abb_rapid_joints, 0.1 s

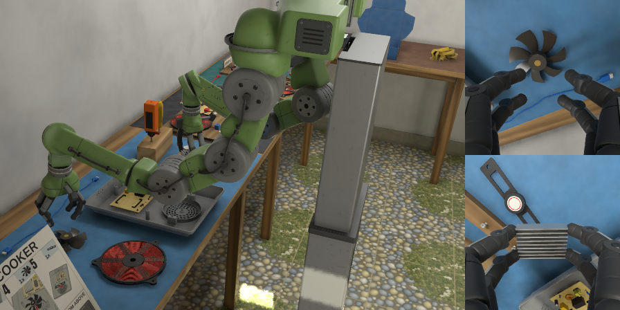R joints 17 -27 69 61 133 129 -21, 436 -310 88, 0 -1 -100, -73 68 -1, 58, tips 18 -38 147, 18 36 147, -18 36 147, -18 -38 146. L joints 2 14 29 63 144 120 15, 603 194 94, 15 -8 -99, 55 84 2, 46, tips 19 34 146, 18 -28 146, -18 -28 146, -18 29 146. Torso joints 769. Base. Camera -193 1188 925, 27 -85 -46, -94 -33 6
T_ROB_R: MoveAbsJ [17.2,-26.9,69.1,61.3,132.8,129.2,-21.1], vmax, fine, tool0;
T_ROB_R: g_MoveTo 58.0;
T_ROB_R: Set_thumb [18.4,-37.7,146.7];
T_ROB_R: Set_index [18.4,36.3,146.5];
T_ROB_R: Set_middle [-18.4,36.2,146.5];
T_ROB_R: Set_ring [-18.4,-37.9,146.3];
T_ROB_L: MoveAbsJ [2.0,13.7,29.5,63.0,143.8,120.5,14.5], vmax, fine, tool0;
T_ROB_L: g_MoveTo 46.4;
T_ROB_L: Set_thumb [18.8,34.3,146.4];
T_ROB_L: Set_index [18.4,-28.0,146.1];
T_ROB_L: Set_middle [-18.4,-28.4,146.0];
T_ROB_L: Set_ring [-18.4,28.6,145.8];
Set_torso [768.5];
Set_base [0.0,0.0,0.0];

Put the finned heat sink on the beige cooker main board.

T_ROB_R: MoveAbsJ [7.4,-29.1,69.0,63.7,133.2,129.4,-20.3], vmax, fine, tool0;
T_ROB_R: g_MoveTo 43.5;
T_ROB_R: Set_thumb [18.4,-20.3,143.1];
T_ROB_R: Set_index [18.4,10.5,139.7];
T_ROB_R: Set_middle [-18.4,10.3,139.9];
T_ROB_R: Set_ring [-18.4,-12.1,140.4];
T_ROB_L: MoveAbsJ [1.1,14.3,27.2,64.3,145.8,117.0,26.4], vmax, fine, tool0;
T_ROB_L: g_MoveTo 38.9;
T_ROB_L: Set_thumb [18.8,27.3,145.4];
T_ROB_L: Set_index [18.4,-23.0,145.1];
T_ROB_L: Set_middle [-18.4,-23.4,145.0];
T_ROB_L: Set_ring [-18.4,23.6,144.8];
Set_base [0.0,-0.1,0.0];
